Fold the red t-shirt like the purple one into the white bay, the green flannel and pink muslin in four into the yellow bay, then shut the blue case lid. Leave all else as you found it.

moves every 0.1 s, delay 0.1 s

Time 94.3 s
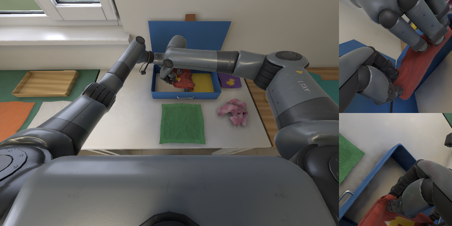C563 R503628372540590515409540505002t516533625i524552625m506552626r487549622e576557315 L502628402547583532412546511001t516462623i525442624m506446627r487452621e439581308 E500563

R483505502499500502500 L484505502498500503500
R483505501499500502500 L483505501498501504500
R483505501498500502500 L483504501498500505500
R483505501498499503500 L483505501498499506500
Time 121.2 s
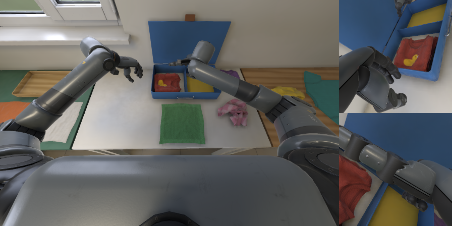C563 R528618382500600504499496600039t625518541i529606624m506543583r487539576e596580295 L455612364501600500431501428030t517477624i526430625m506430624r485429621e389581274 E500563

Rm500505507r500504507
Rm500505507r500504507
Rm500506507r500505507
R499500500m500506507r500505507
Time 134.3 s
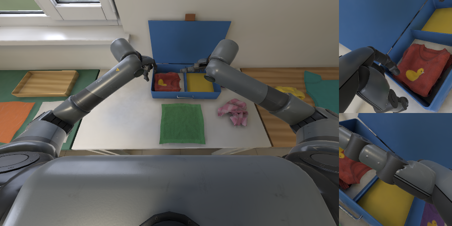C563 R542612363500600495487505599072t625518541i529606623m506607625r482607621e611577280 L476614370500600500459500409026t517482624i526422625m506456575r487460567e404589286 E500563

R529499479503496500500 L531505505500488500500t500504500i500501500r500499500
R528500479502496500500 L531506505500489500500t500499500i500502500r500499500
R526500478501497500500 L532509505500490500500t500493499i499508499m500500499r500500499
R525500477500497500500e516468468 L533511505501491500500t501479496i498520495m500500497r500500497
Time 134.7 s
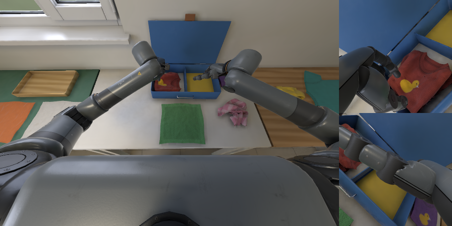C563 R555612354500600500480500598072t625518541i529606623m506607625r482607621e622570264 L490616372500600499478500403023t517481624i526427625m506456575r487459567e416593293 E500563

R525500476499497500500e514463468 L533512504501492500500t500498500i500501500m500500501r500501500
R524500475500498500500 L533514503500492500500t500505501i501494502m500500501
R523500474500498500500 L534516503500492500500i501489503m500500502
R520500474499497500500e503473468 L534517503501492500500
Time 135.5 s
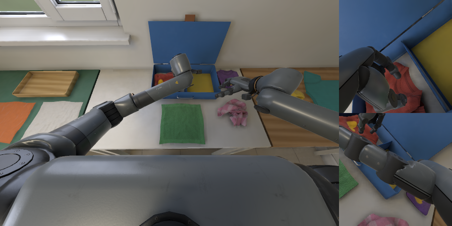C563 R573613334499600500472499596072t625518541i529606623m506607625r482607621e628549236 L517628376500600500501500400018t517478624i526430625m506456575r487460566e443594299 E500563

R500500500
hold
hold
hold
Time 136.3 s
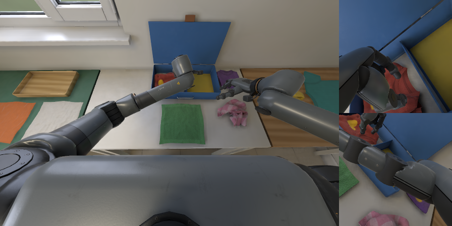C563 R573613334500600500473500596076t624514548i529606623m506607625r482607621e628550235 L517629376500600500502500400018t517478624i526430625m506456575r487460566e443594299 E500563

Rt415481553
Rt419493530
Rt447500511
hold
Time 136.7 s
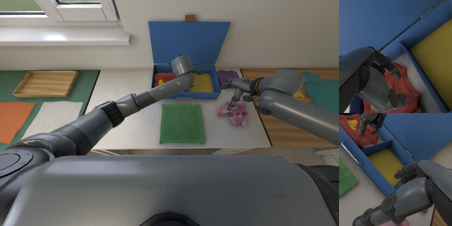C563 R573613334500600500473500596096t540485620i529606623m506607625r482607621e628550235 L517629376500600500502500400018t517478624i526430625m506456575r487460566e443594299 E500563

hold
L498502510500501498500
L496505520500502495500
L495509529500504492500
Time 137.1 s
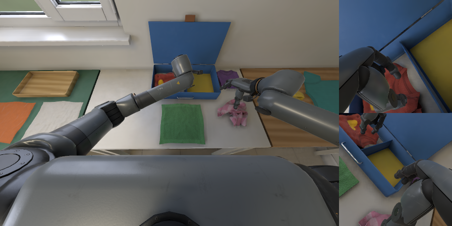C563 R573613334500600500473500596096t517487622i529606623m506607625r482607621e628550235 L517629377501600500501500400018t517478624i526430625m506456575r487460566e443594299 E500563

L494512535500506490500e496495507
L494513532500506489500e496495507
L495513526500506489500
L497514517500505491500
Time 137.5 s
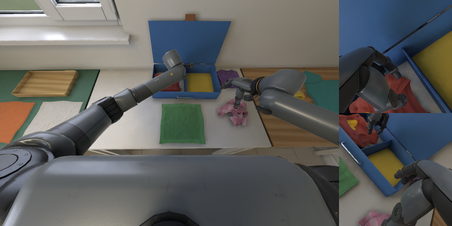C563 R574612334500600500473500596096t517487622i529606623m506607625r482607621e628550234 L515634391514599498493499400018t517478624i526430625m506456575r487460566e443591302 E500563

L499516508500503494500
L502517503
L504518502
L503517502501500499500
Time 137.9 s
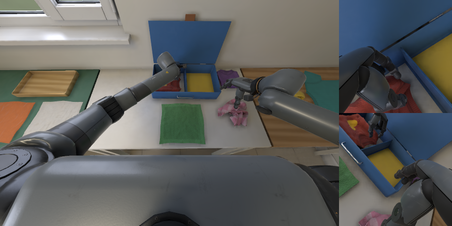C563 R574612334500600500473500596096t517487622i529606623m506607625r482607621e629550235 L515641396523597497488500401018t517478624i526430625m506456575r487460566e444591302 E500563

L502515501
L501512500
L500509500500500500500
L500507499
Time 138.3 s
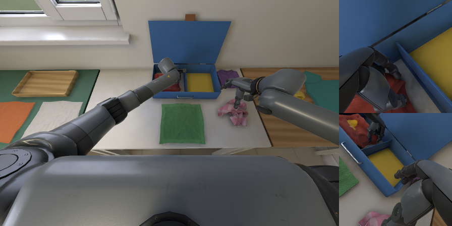C563 R573612334500600500473500596096t517487622i529606623m506607625r482607621e628550235 L516647396524597497488500401018t517478624i526430625m506456575r487460566e447592301 E500563

L500506499
L500504500
L500504500
hold
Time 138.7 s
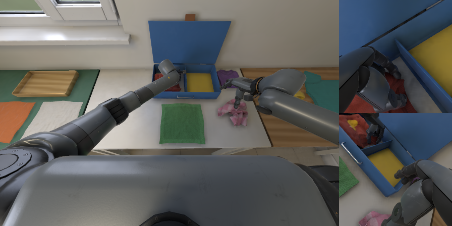C563 R573612334500600500473500596096t517487622i529606623m506607625r482607621e629550235 L516649396524597497488500401018t517478623i526430625m506456575r487460566e448592301 E500563

hold
hold
hold
Lt500499500
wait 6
Lt500499501
hold
hold
hold
hold
Lt501500500
hold
Lt501500499
hold
hold
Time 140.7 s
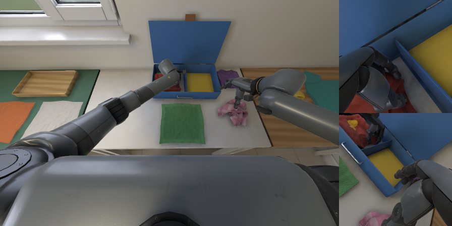C563 R574612334500600500473500596096t517487622i529606623m506607625r482607621e629550235 L516649396524597497488500401018t517478624i526430625m506456575r487460566e448592301 E500563

Lt500497500i500503500
Lt500496500i499506500
hold
Lt500495500i499506500
Li499506500
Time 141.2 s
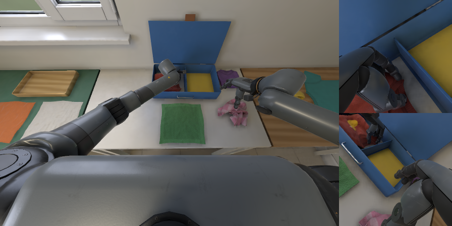C563 R574612334500600500473500596096t517487622i529606623m506607625r482607621e629550235 L516649396524597497488500401015t517477623i525435625m506456575r487460566e448592301 E500563

Lt501500500i499506500
Li499506500
Li499506500
Li499507500
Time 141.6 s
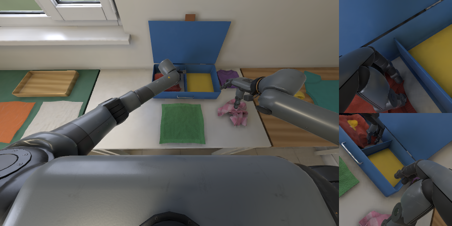C563 R574612334500600500473500596096t517487622i529606623m506607625r482607621e629550235 L516649396524597497488500401012t517477624i525441625m506456575r487460566e448592301 E500563

Lt500499500i499507499
Li499508498
Lt500493499i499507497
Lt502481496i499516493m500500497r500499498
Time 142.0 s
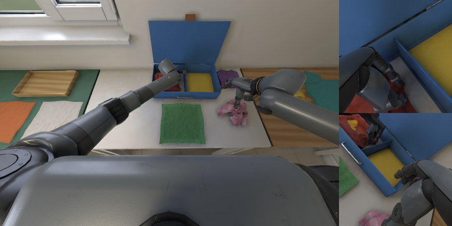C563 R574612334500600500473500596096t517487622i529606623m506607625r482607621e629550235 L516649396524597497488500401008t517477623i524449625m506456575r487460566e448592301 E500563

Lt503470491i498524486r500500497
Lt503469489i498523485m500500497
Lt503474490m500500497r500500497
L499502501t504474490i498519487m500500497r500500497
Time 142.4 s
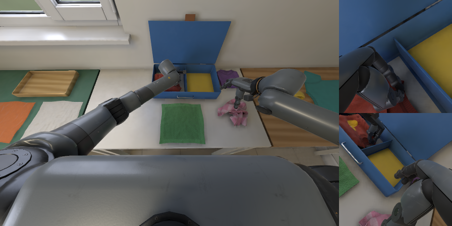C563 R573612334500600500473500596096t517487622i529606623m506607625r482607621e628550235 L517650396524597497488500401000t516468622i523461620m506456572r487460564e448592301 E500563

Lm500500497
Lt505474490i498520487m500500497r500500497
L498501501m500500497
Lt506472489i499521486m500500497r500499497
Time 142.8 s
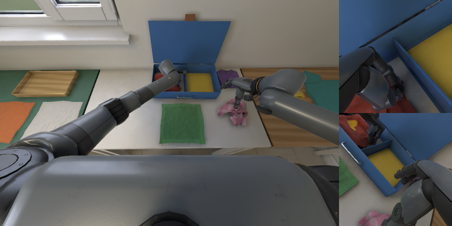C563 R573612334500600500473500596096t517487622i529606623m506607625r482607621e628550235 L517650396524597497488500401000t515467622i523461620m506456568r487460561e448592301 E500563

Lm500500497
Lr500499498
Lm500499498r500499499
L498501501r500499499
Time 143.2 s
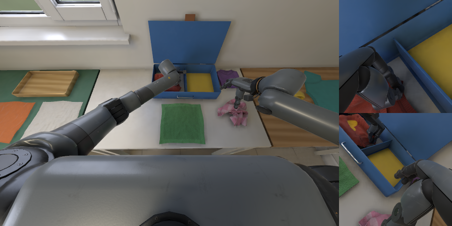C563 R573612334500600500473500596096t517487622i529606623m506607625r482607621e628550235 L517650396524597497488500401000t514466622i523461620m506456565r487459557e448592301 E500563

Lt507473489r500499499
L499500500r500499499
hold
Lt507473489
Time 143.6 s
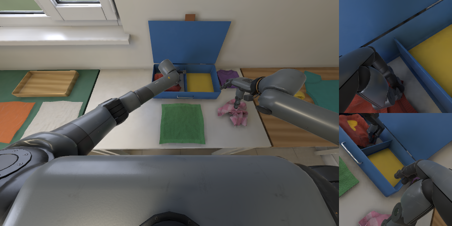C563 R573612334500600500473500596096t517487622i529606623m506607625r482607621e628550235 L516649396524597497488500401000t513465622i523461620m506455564r486457556e448592301 E500563

hold
hold
Lt508481492i499516488
L500500500t508484493i499514489
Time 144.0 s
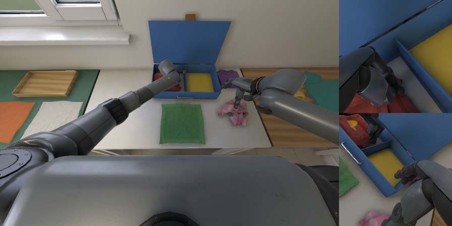C563 R573612334500600500473500596096t517487622i529606623m506607625r482607621e628550235 L516650396524597497488500401000t512455619i522467617m506455564r486457556e447592301 E500563

hold
Li499513490
L500499500i499512491
L500495500
L499491500
L499486499
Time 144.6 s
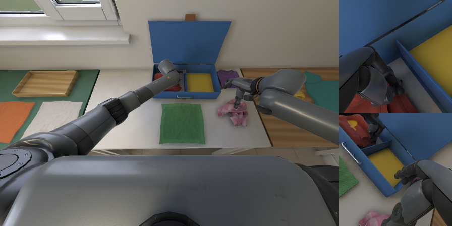C563 R573612334500600500473500596096t517487622i529606623m506607625r482607621e628550235 L516648396524597497488500401000t512454618i522467617m506455564r486457556e447592301 E500563

L498482498
L497480498
L496481498
L496482498500500501500
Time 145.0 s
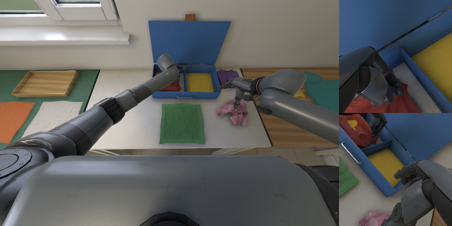C563 R573612334500600500473500596096t517487622i529606623m506607625r482607621e628550235 L515640395524597498488500401000t512454618i522467617m506455564r486457556e444592301 E500563

L496482498500500503500t506492497i500504497m500499498r500499498
L495482498500500504500t505499501i500498502e492493505
L494482497500500505500t504506503i501491505m500499497r500499498
L492482497500500505500t503510504i501488506m500500499r500499500
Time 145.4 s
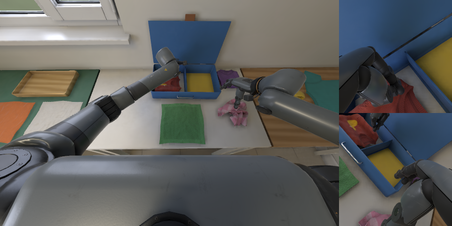C563 R573612334500600500473500596096t517487622i529606623m506607625r482607621e628550235 L513633394520598498488500401000t512455619i523465618m506454562r486457555e441590302 E500563

L491483496501500505500t503509503m500501503r500501503
L490484496501500505500m500502505r500501504
L489485496500500505500t503507502m500501505r500502504
L490487497500500504500t502507502m500501504r500501503
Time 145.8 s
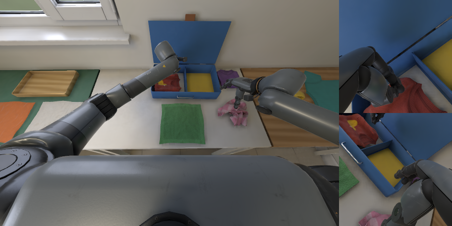C563 R573612334500600500473500596096t517487622i529606623m506607625r482607621e628550235 L508625393512599499488501401000t511457620i523462620m506456565r486458558e437589303 E500563

L493491497500501503500i501491504r500501502
Lm500500502r500500502
L499499500t501507502r500500501
Lt501508502r500500501
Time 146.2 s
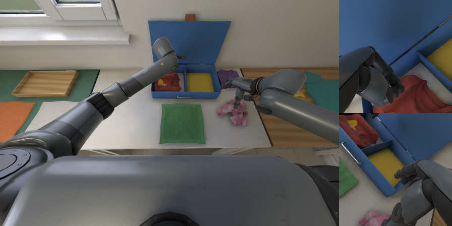C563 R573612334500600500473500596096t517487622i529606623m506607625r482607621e629550235 L506622392509600499488500401000t511458620i523462620m506456568r487458560e435588304 E500563

Li501491504
Lt498506501i501491503
Lt497508502i501488504m500501504r500501501
Lt501519504i503470505m500498523r501503513
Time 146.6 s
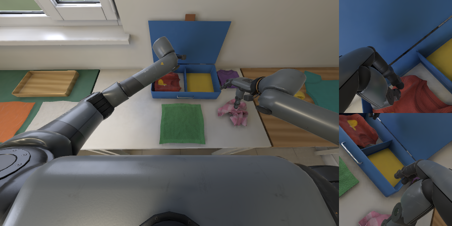C563 R573612334500600500473500596096t517487622i529606623m506607625r482607621e628550235 L506622392509600499488500401000t510464621i523454623m506456568r487459561e435588304 E500563

Lt501534503i504456504m500480546r500495540
Lt501539500i505449498m500448550r498463558
Lt504529498m500440533r495435546
Lt505518497r495443521
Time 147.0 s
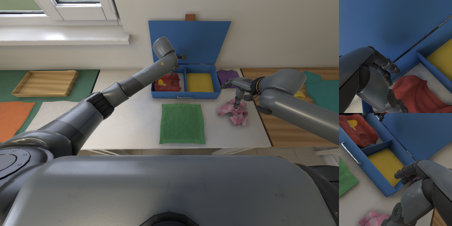C563 R573612334500600500473500596096t517487622i529606623m506607625r482607621e628550235 L506622392509600499488500401066t510500624i528408627m506426621r486444613e435588304 E500563

Lt505509498i501490497m500481500r497469502
Lm500493499r499487498
R500499500 Lr499493499
L500499500
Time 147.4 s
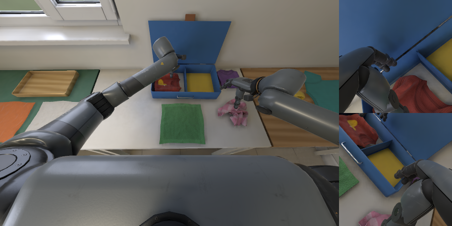C563 R573612334500600500473500596096t517487622i529606623m506607625r482607621e628550235 L506622392509600499488500401096t516513622i529394624m506394625r482397622e435588304 E500563

Re500502500 Le499503502
Re500507499 Lt501500500e499507503
Re500512498 Le499510503
Re500515498 Le500510504
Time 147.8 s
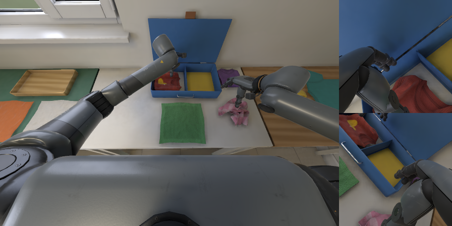C563 R574609334500600500473500596096t517487622i529606623m506607625r482607621e628548234 L506619392509600499488500401096t516513622i529393623m506393625r482394621e435586304 E500563

Re500516498 Le500511504
Re500504499 Le500511504
Re500491501 Le500510504
Re499489501 Le500508503
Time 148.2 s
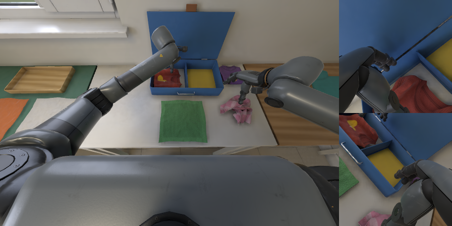C563 R574602334500600500473500596096t517487622i529606623m506607625r482607621e628545233 L506612392509600499488500401096t517513622i529393623m506393625r482394621e434584306 E500563

Re499494501 Le500506502
R500500500 L500501500
hold
L500500500
